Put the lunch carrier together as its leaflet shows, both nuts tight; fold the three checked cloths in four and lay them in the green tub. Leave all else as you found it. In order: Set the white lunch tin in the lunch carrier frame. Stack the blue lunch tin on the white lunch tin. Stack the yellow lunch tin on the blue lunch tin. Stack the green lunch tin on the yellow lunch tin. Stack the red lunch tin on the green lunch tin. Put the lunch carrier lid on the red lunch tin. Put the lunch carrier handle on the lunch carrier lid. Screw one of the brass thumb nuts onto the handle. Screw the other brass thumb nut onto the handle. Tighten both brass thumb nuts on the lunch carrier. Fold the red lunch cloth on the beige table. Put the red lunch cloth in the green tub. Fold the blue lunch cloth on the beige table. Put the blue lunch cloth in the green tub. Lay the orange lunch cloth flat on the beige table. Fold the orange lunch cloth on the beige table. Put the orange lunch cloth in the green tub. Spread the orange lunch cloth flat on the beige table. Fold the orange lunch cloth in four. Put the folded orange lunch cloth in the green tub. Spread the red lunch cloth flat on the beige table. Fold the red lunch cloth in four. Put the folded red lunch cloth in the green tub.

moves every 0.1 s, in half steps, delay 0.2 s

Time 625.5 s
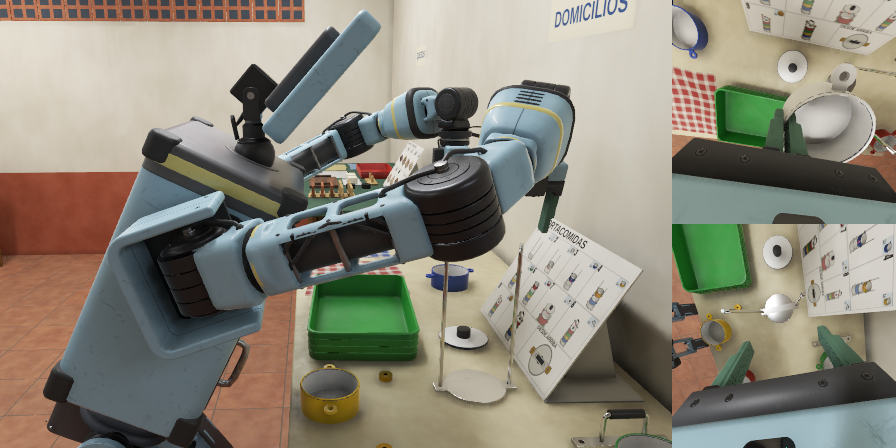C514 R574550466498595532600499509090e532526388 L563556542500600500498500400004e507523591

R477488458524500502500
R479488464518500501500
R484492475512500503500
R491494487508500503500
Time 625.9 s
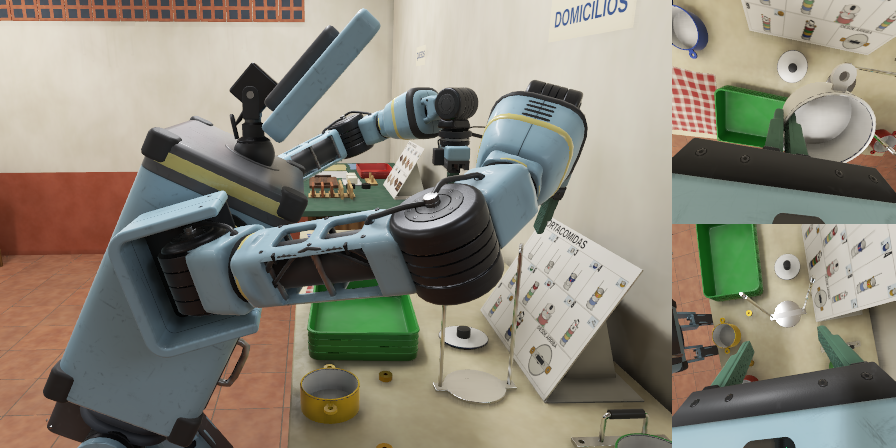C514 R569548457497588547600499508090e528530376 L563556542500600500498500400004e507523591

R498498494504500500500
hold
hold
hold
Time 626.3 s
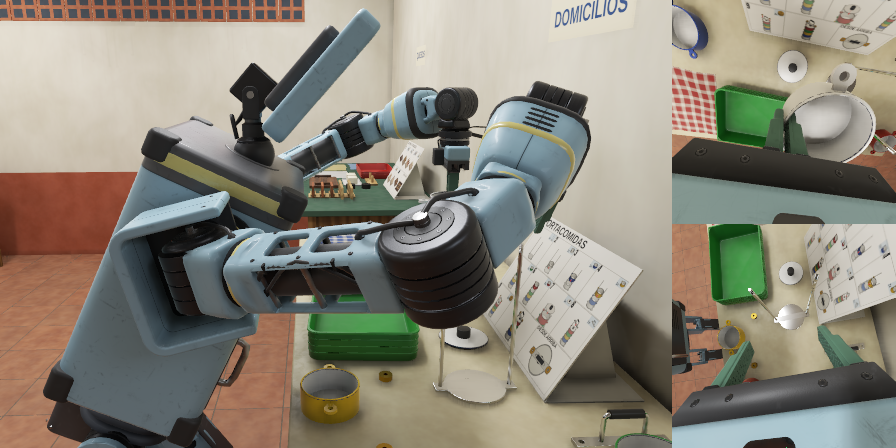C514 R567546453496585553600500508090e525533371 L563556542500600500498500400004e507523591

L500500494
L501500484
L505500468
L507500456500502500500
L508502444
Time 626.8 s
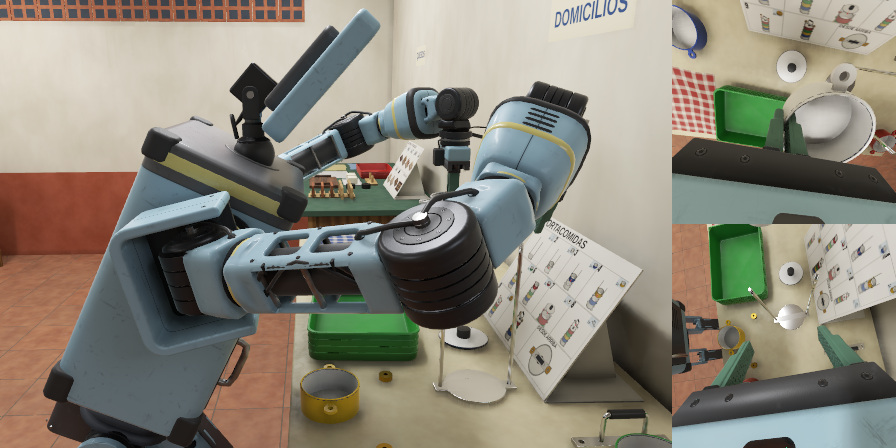C514 R567546453496585553600500508090e525533371 L563556539500600500498500400004e508522588

L507502438
L507502436500502500500
L509502435
L509502435e520490451
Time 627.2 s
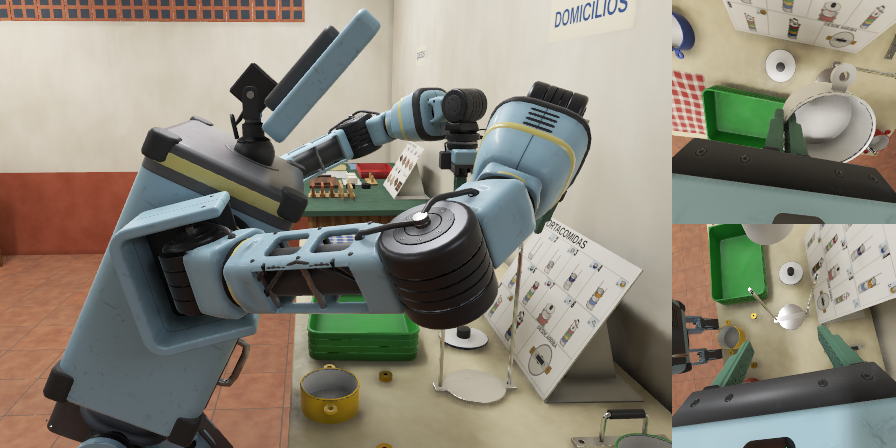C514 R567546453496585553600500508090e525533371 L564557529500600500497500400004e513522582

L509502435498502498500
L507502434
L507504438500502500500
L508504446
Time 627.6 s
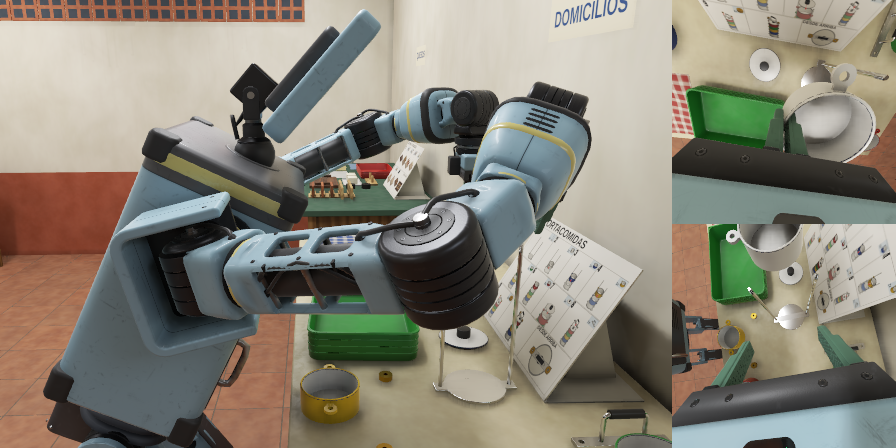C514 R567546453496585553600500508090e525533371 L567558513500600500495500400004e519520569

L506508454
L503512468
L502514478
L501514484
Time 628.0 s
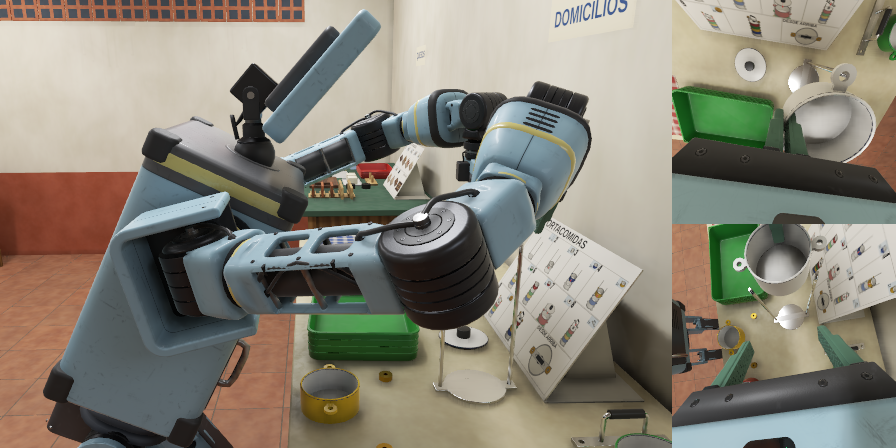C514 R567546453496585553600500508090e525533371 L568559502500600501495501400004e522521560

L501516486
L501514488
L501512490
L500508494e500494494
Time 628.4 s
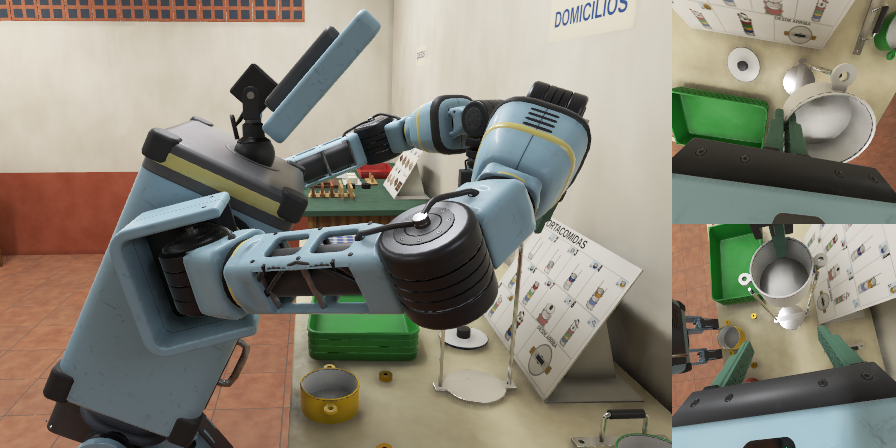C514 R567546453496585553600500508090e525533371 L568563498500600500495500400004e523523558

L500504496e500496496
L500500498
hold
hold
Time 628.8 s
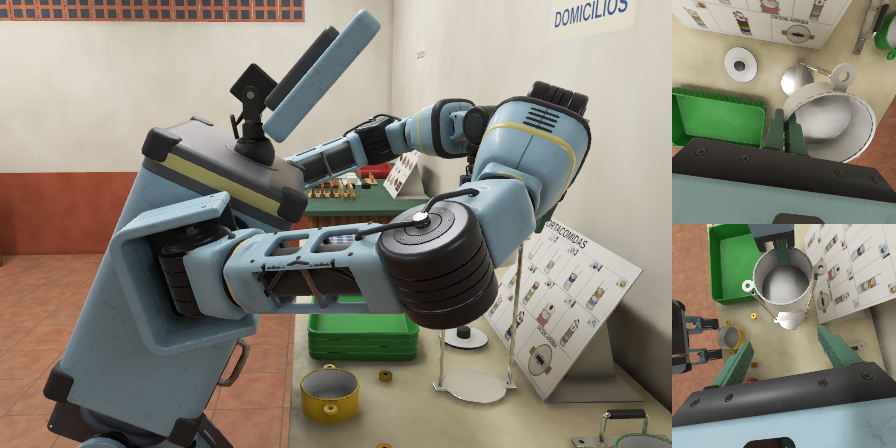C514 R567546453496585553600500508090e525533371 L569564497500600500495500400004e523522557

hold
L500500500
L500502500
L500504500
L498506502
L498506502
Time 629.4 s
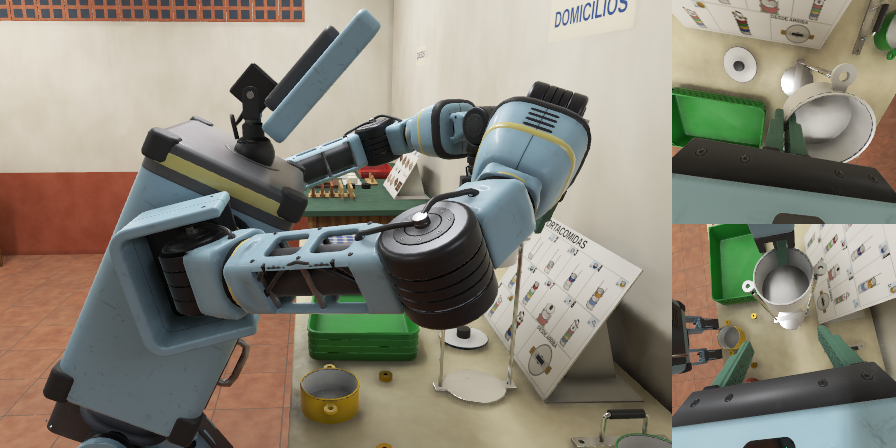C514 R567546453496585553600500508090e525533371 L569565497500600500495500400004e523523557

L498506500
L498506500
hold
hold
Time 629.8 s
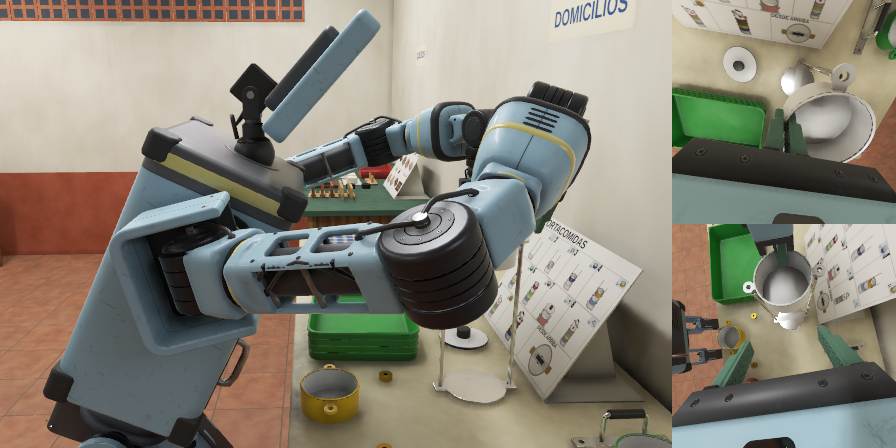C514 R567546453496585553600500508090e525533371 L568566497500600500495500400004e523524558

hold
L500500500
hold
L500502500
hold
L500504500
L498506500
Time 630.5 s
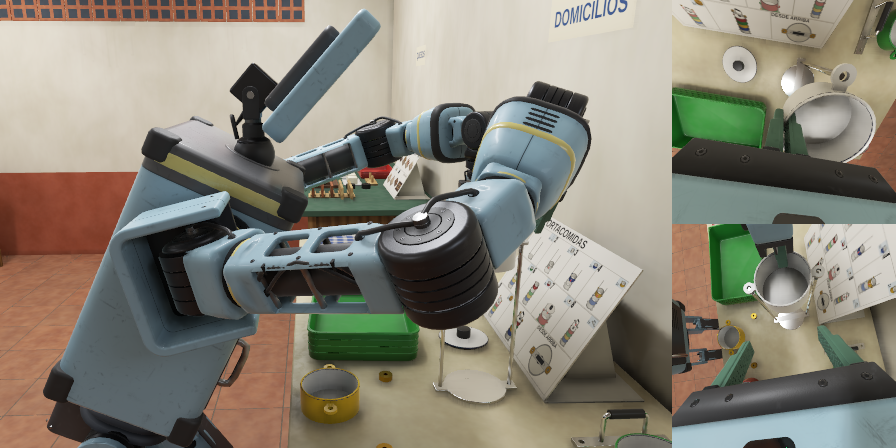C514 R567546453496585553600500508090e525533371 L568567497500600500495500400004e523524558

L498508500
L500508500
L500508500
L500506500
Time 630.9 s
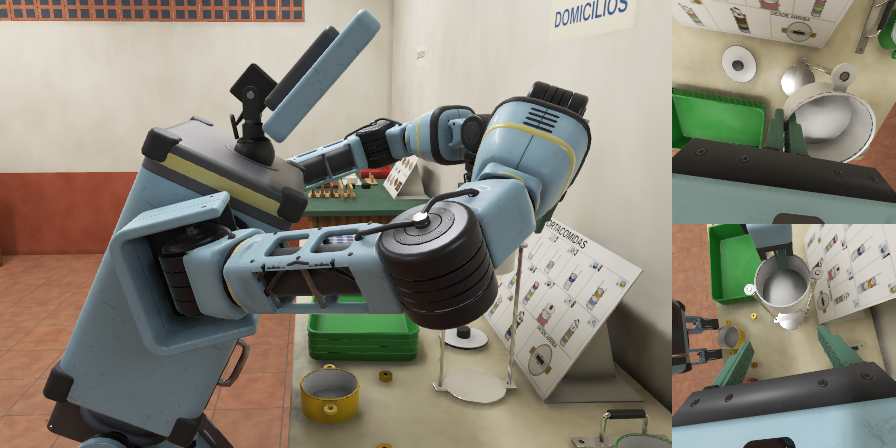C514 R567546453496585553600500508090e525533371 L568568497500600500495500400004e523525559

L500506500
L500508500
L500508500
L500506500
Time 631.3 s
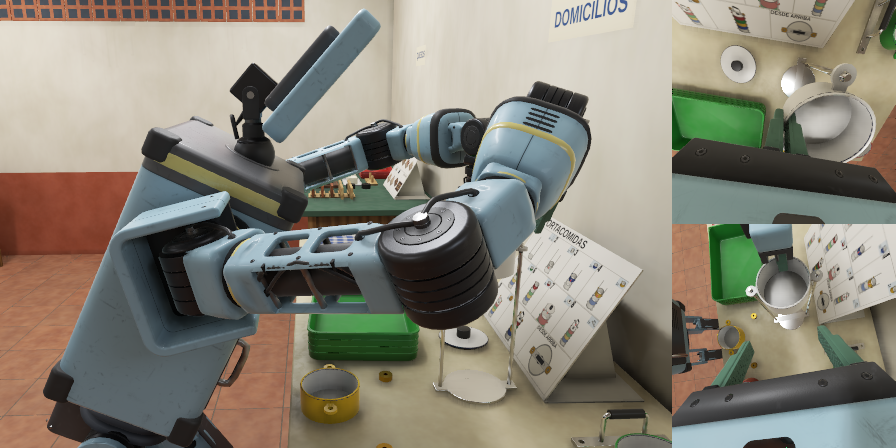C514 R567546453496585553600500508090e525533371 L568570497500600500495500400004e524526559

L500504500
hold
hold
L500500500
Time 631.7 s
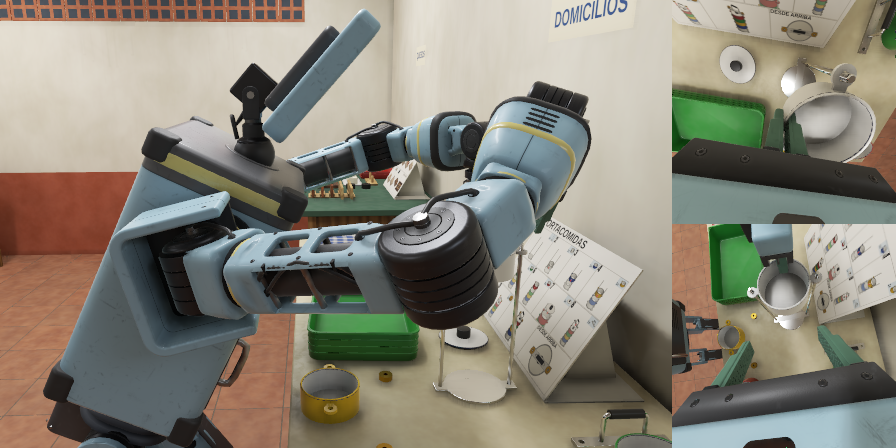C514 R567546453496585553600500508090e525533371 L568571497500600500495500400004e524526559

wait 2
L500504500
L500508500
L500518500
L500524500
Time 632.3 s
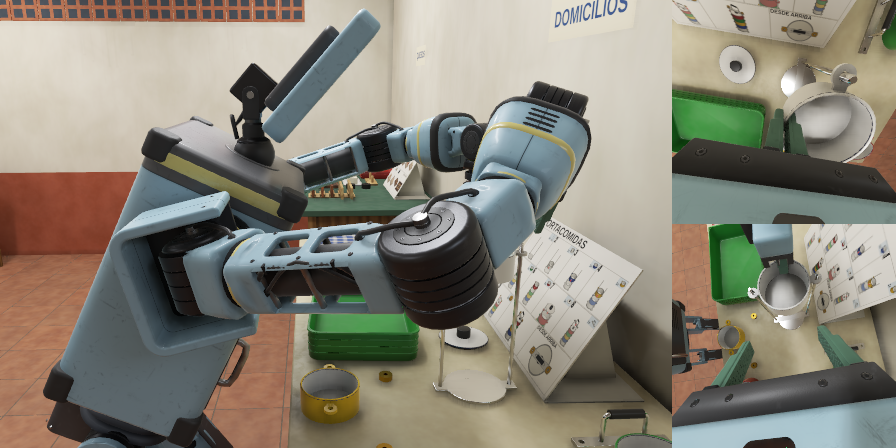C514 R567546453496585553600500508090e525533371 L568572497500600500495500400004e524526559

L500532500
L500536500e502510504
L500540500
L500538500
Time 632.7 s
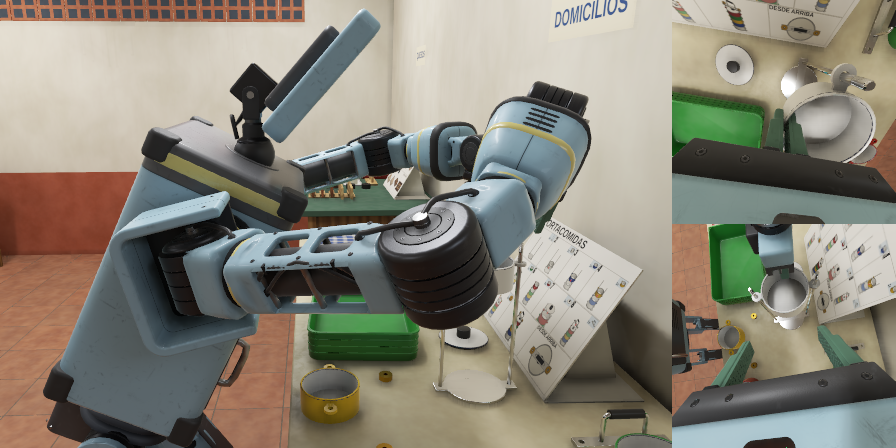C514 R567546453496585553600500508090e525533371 L568580497500600500495500400004e524530560

L500540500
L500540500
L500540500
L500538500
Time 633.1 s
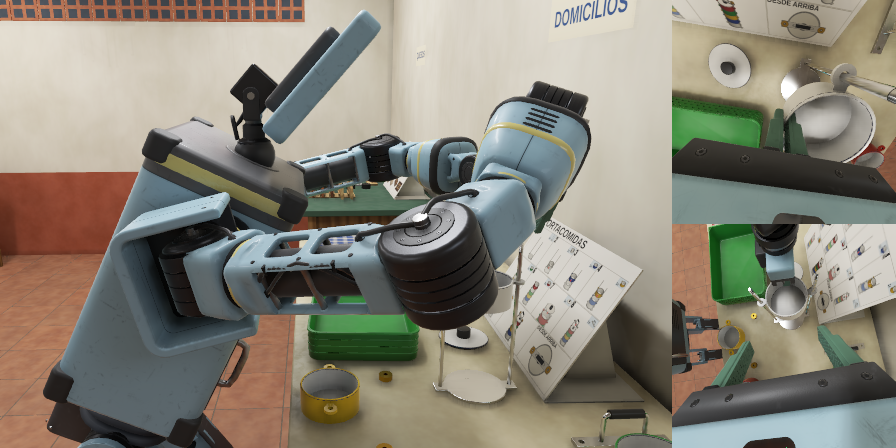C514 R567546453496585553600500508090e525533371 L568588497500600500495500400004e525534561

L500538500
L500538500
L500538500
L500538500e502514500
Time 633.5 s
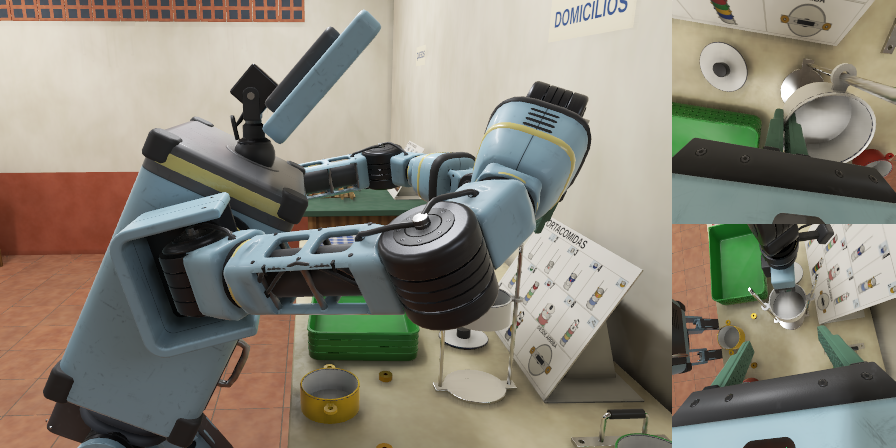C514 R567546453496585553600500508090e525533371 L568596497500600500495500400004e526538562

L500540500e502514498
L500540500e502520500
L500540500e502520500
L500540500
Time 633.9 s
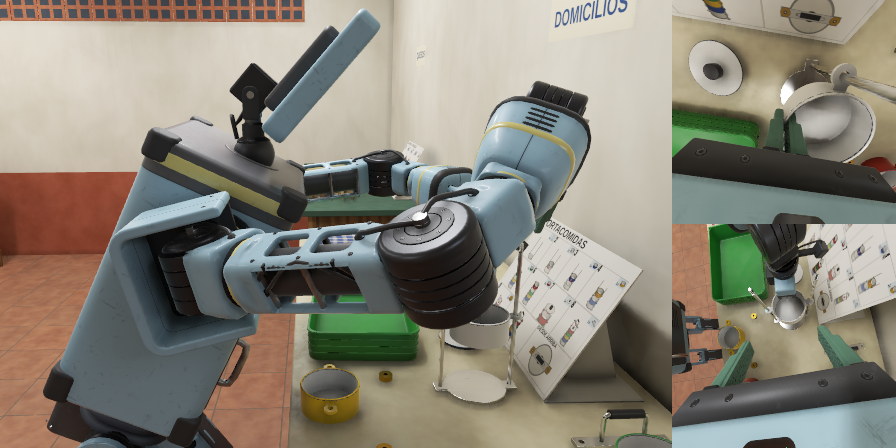C514 R567546453496585553600500508090e525533371 L568605497500600500495500400004e526543562

L500532498
L500528500
L500520500
L500512500
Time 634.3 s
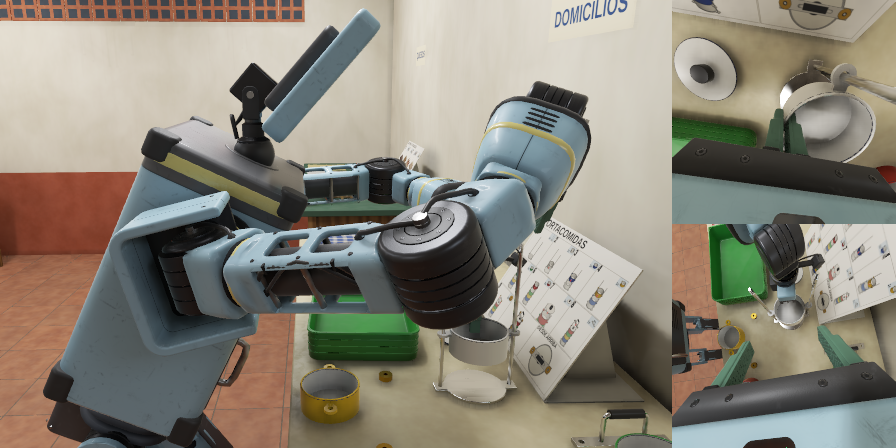C514 R567546453496585553600500508090e525533371 L568613497500600500495500400004e527546561

hold
hold
hold
L500504500
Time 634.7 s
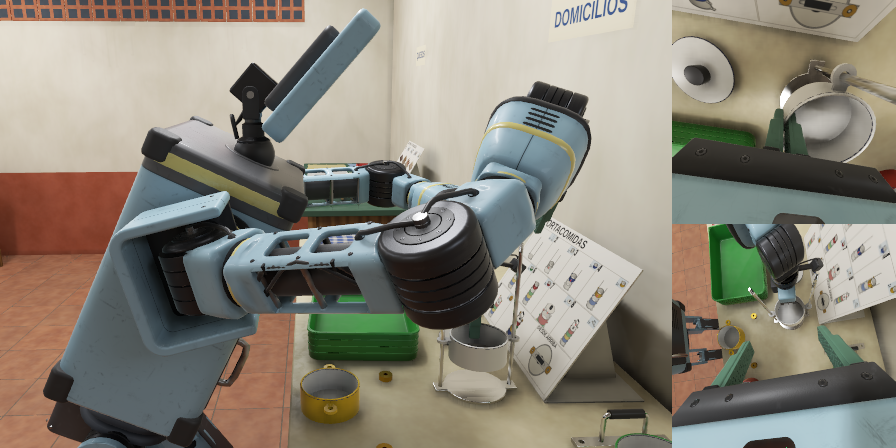C514 R567546453496585553600500508090e525533371 L568615497500600500495500400004e527548561

L500508500
L500518500
L500526500
L500532500
L502534500
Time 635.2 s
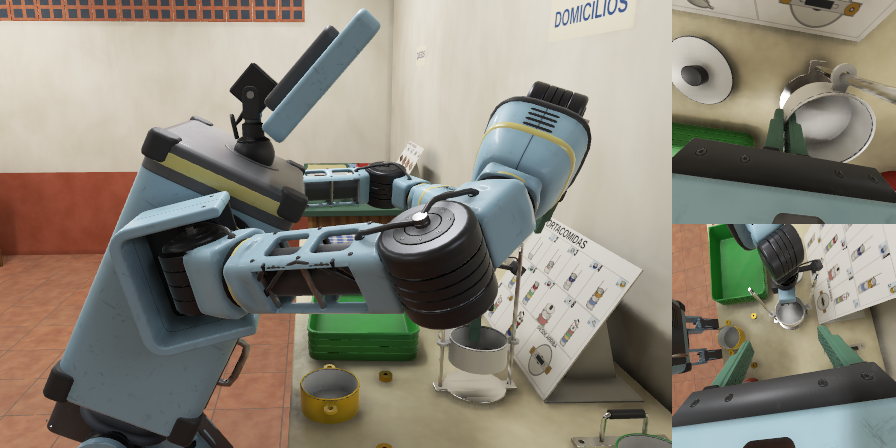C514 R567546453496585553600500508090e525533371 L568618497500600500495500400004e527550561

L500536500
L500534500e500512496
L500526500
L500518500
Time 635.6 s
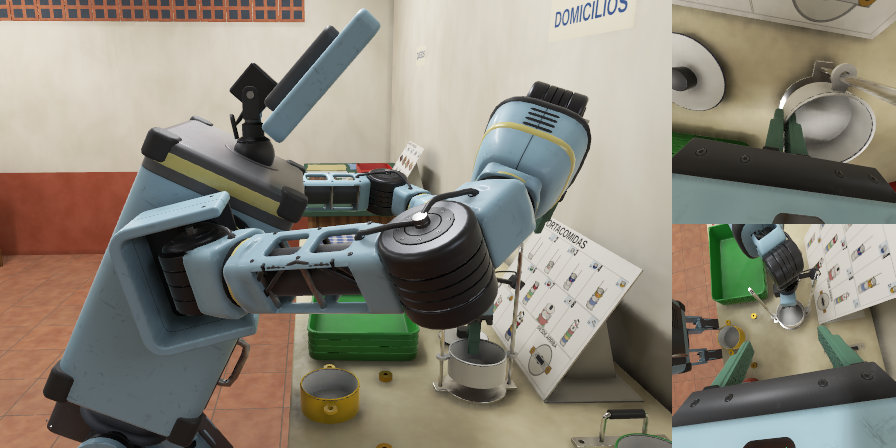C514 R567546453496585553600500508090e525533371 L568625497500600500494500400004e527553560

L500512500
L500508500
L500508500
L500506500
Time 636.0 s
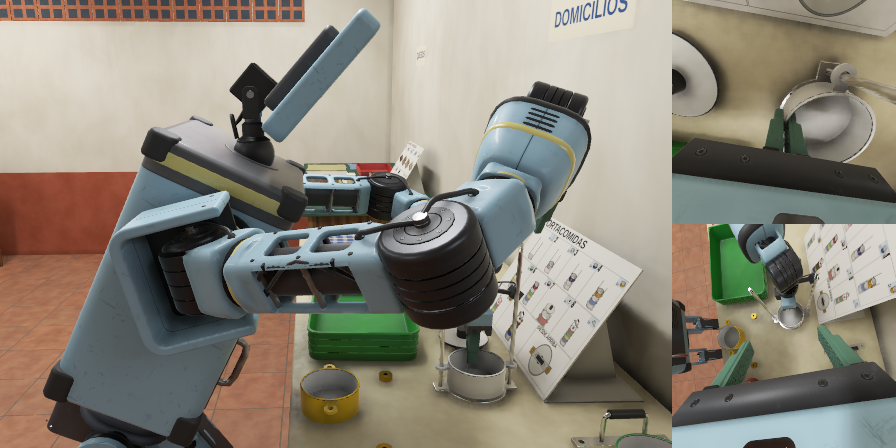C514 R567546453496585553600500508090e525533371 L568630497500600500494500400004e527555560

L500506500
hold
L500508500
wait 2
L500506500500500500524
L500502500
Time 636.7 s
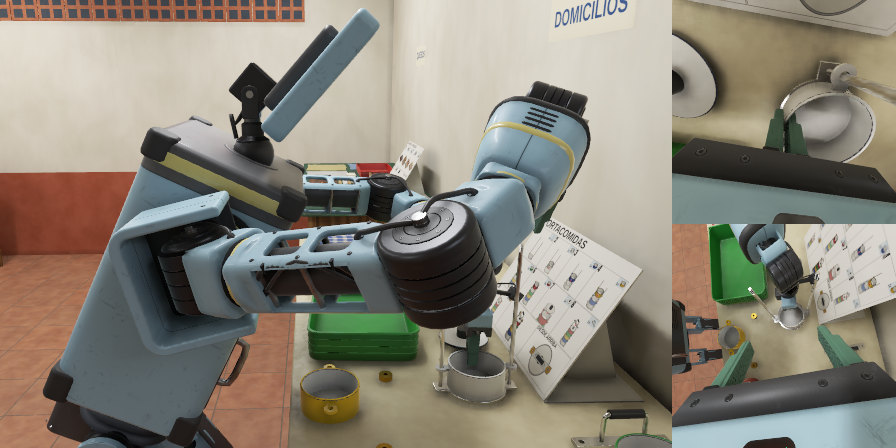C514 R567546453496585553600500508090e525533371 L568630497500600500494500400004e527556560

hold
hold
hold
hold
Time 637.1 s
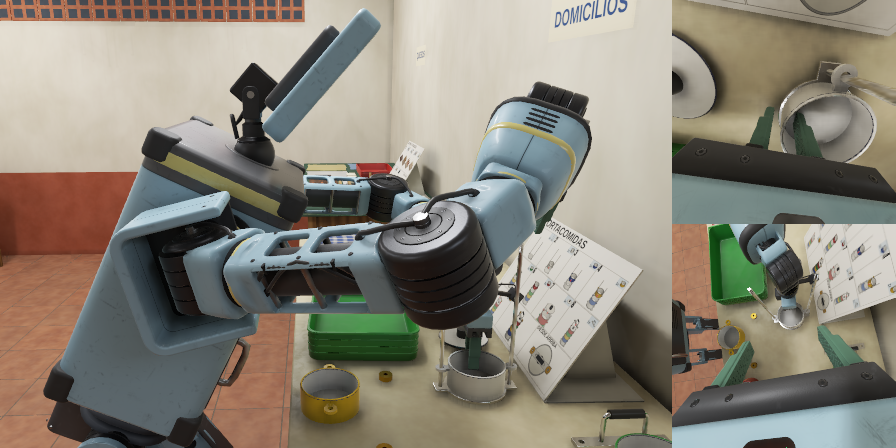C514 R567546453496585553600500508090e525533371 L568630497500600500494500400028e527556560

L502494500
L500488500
L500478500
L500470500
L500462500
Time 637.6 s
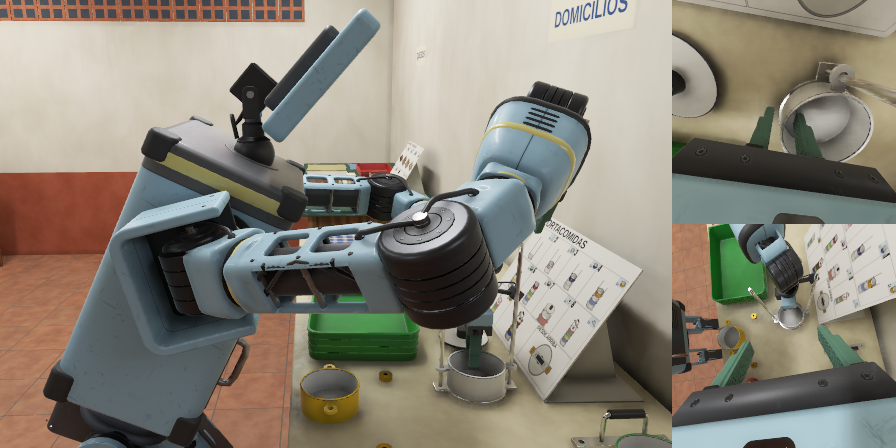C514 R567546453496585553600500508090e525533371 L568629497500600500494500400028e527554560

L500458500
L500456502
L500456504e497470508
L499462514
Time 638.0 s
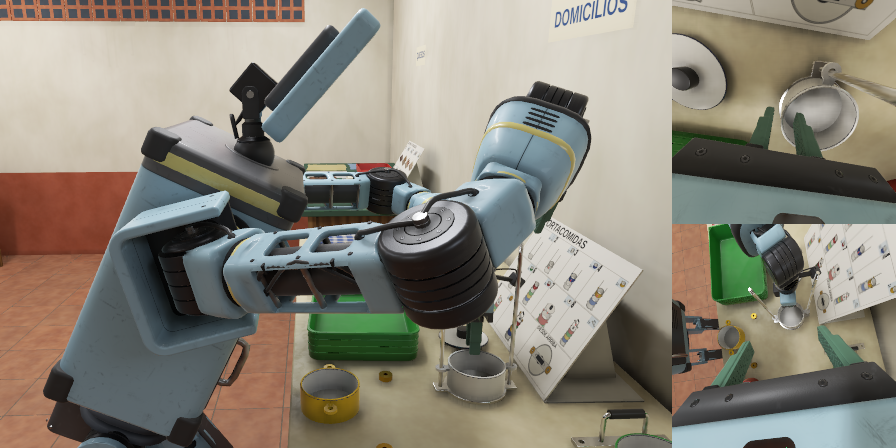C514 R567546453496585553600500508090e525533371 L568620497500600500494500400028e527550561

L498466526
L497472542
L496474554
L495480564
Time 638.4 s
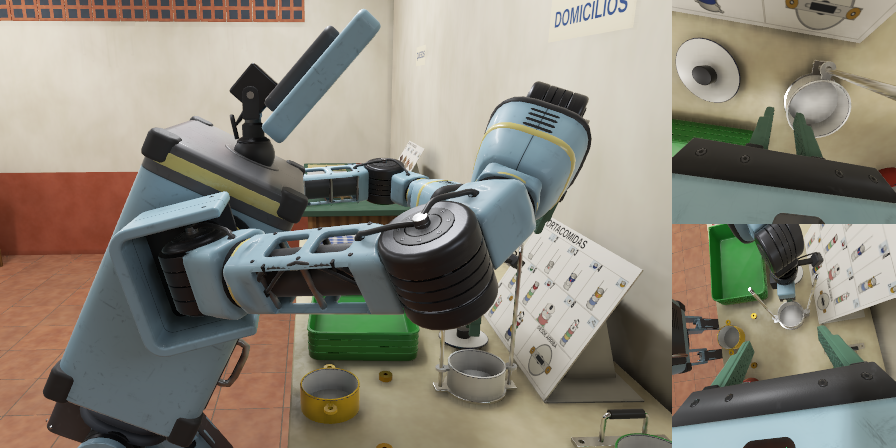C514 R567546453496585553600500508090e525533371 L568613500500600500494500400028e526546564

L497482568500500500504
L500488574500498498500e473490556
L503492583500496498500e469488558
L507498593500494498500e465494559
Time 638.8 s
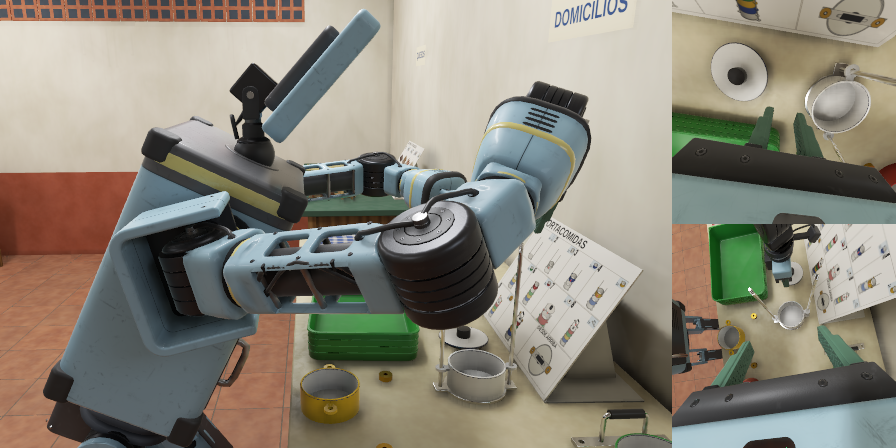C514 R567546453496585553600500508090e525533371 L567607515501600500495500400032e520543579

L508502599502494498500
L510506603502494498500
L510508601500492498500
L510506601500492496500
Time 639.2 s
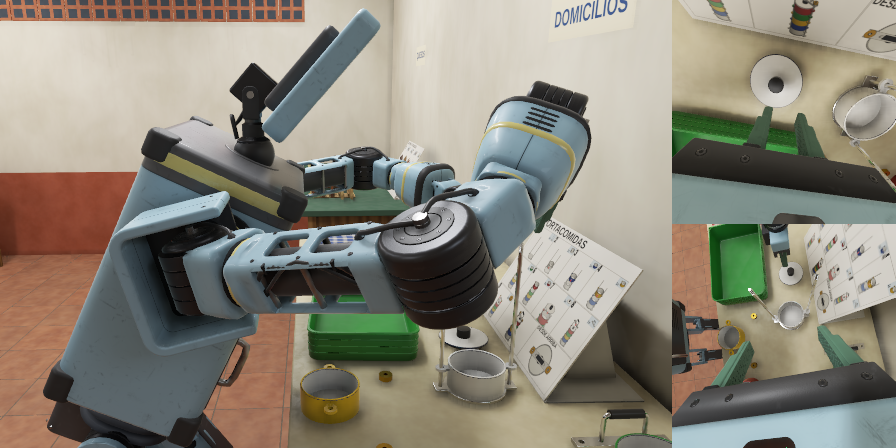C514 R567546453496585553600500508090e525533371 L568607536502600500499501400032e512543592

L510506601500492496500e460498543
L512506601500492496500
L512504601500492496500
L510506603502492496500
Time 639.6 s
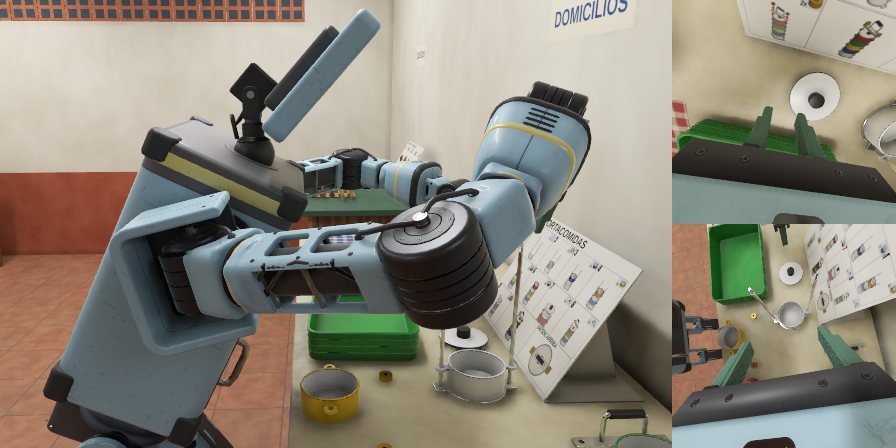C514 R567546453496585553600500508090e525533371 L570609558505600500505500400032e503544601

L510506601502492496500
L510506601500492496500
L512504603500492496500e476500518
L512504601500492498500
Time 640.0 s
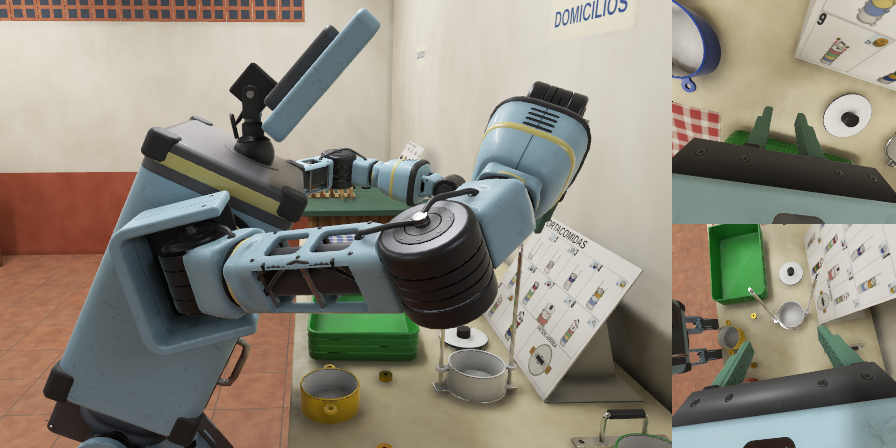C514 R567546453496585553600500508090e525533371 L573610580508600501511500401032e496547607

L510504601500494498500
L510506603502492496500
L510506601502492496500
L510506601500492496500
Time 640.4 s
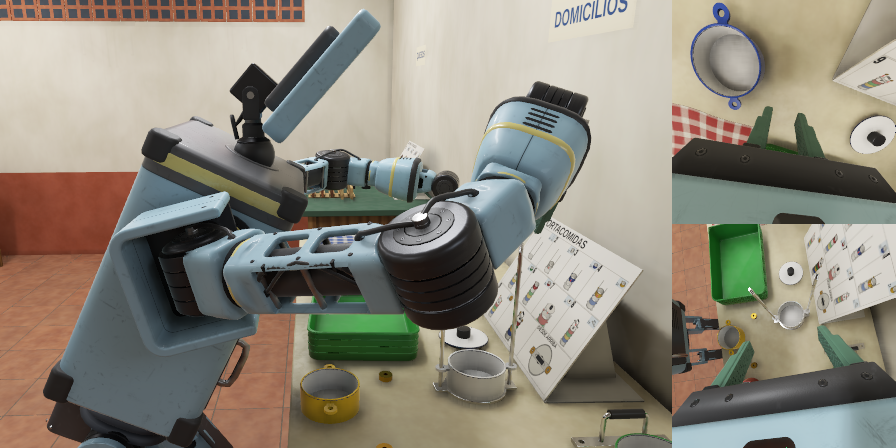C514 R567546453496585553600500508090e525533371 L575611603509600501516500401032e493548610

L510506599500492496500
L509506589502494496500e517504487
L508504575502494496500
L508500555
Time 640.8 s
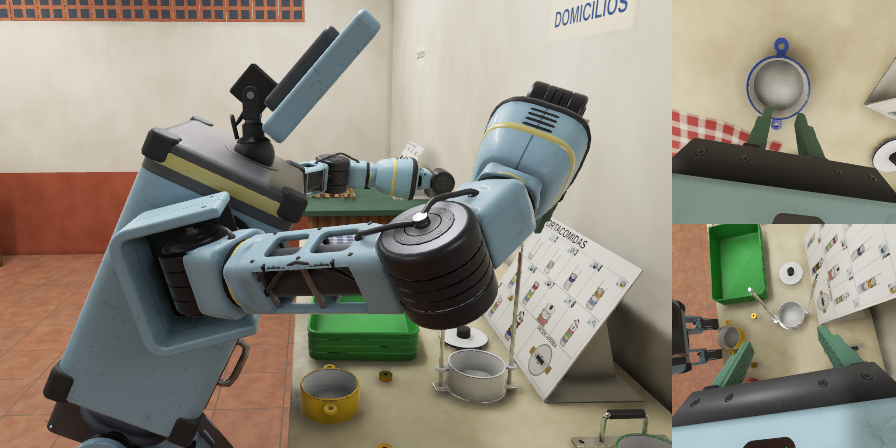C514 R567546453496585553600500508090e525533371 L577612625512599502522499402032e495550608

L505502535
L503502514
hold
hold
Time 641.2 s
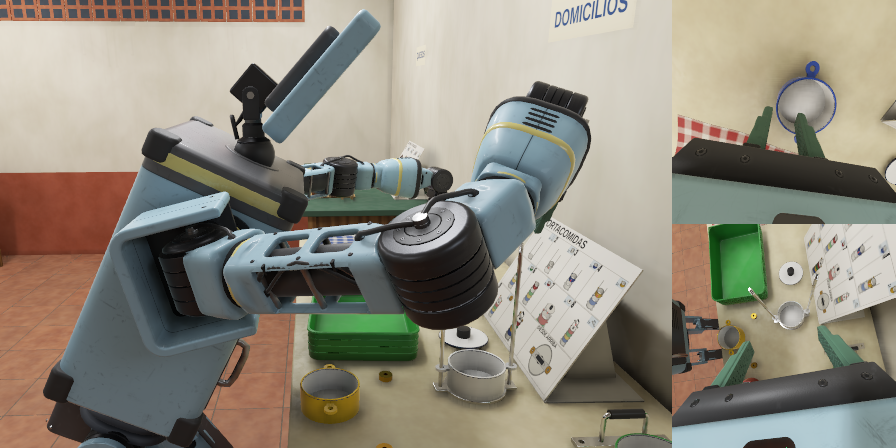C514 R567546453496585553600500508090e525533371 L578613635513599503524500403032e499551605

hold
L502506502500498500500
L502514504500498500494
L504524504
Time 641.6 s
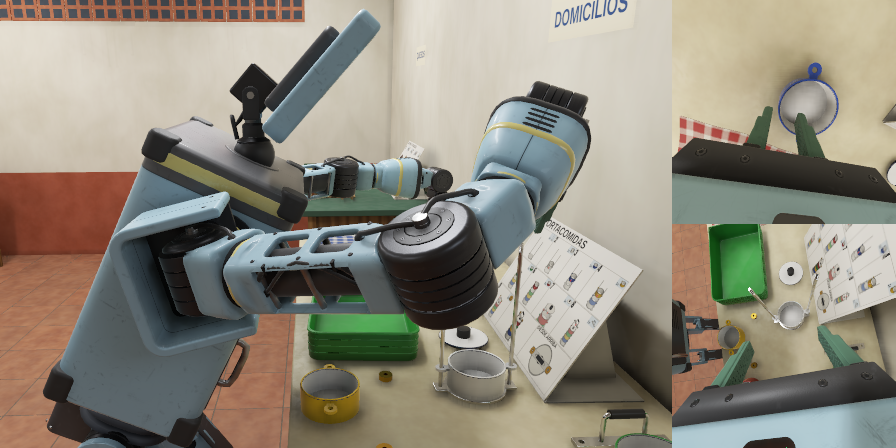C514 R567546453496585553600500508090e525533371 L578613636513599503524500403032e500552605

L504532504
L504540504
L504544504
L502542504
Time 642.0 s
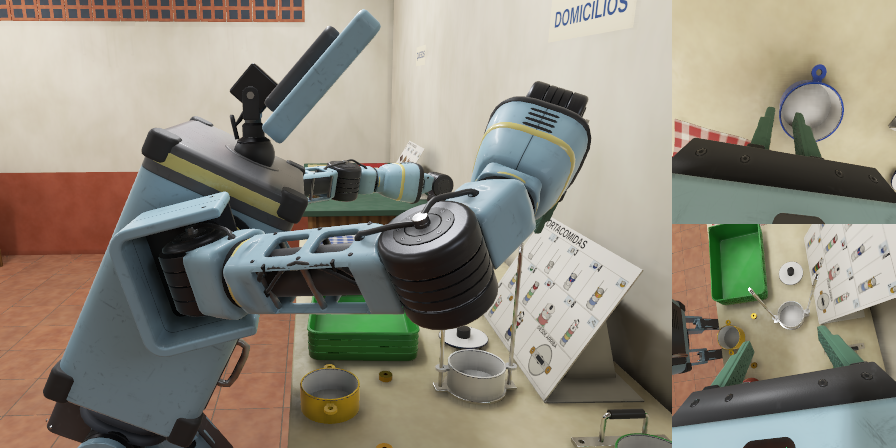C514 R567546453496585553600500508090e525533371 L578618636513599503525500403026e501554603

L500540502
L500536500
L500530500
L500520500
